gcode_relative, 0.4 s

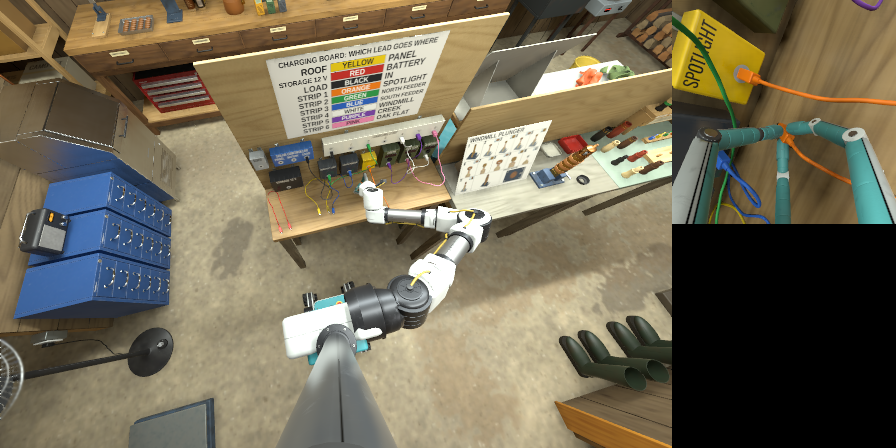R 628 -308 35, 69 -13 -71, -70 12 -70, 7, tips 0 -7 197, 10 4 198, -10 4 198. Base. Camera 38 -23 1048, 37 -9 -93, -24 -97 0

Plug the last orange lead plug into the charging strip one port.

G91 G1 X-5.7 Y0.7 Z7.6 A0.1 B0.3 C0.2 S9.3
M100 (thumb) 0.0 -1.5 0.6
M100 (index) -1.2 0.9 -0.2
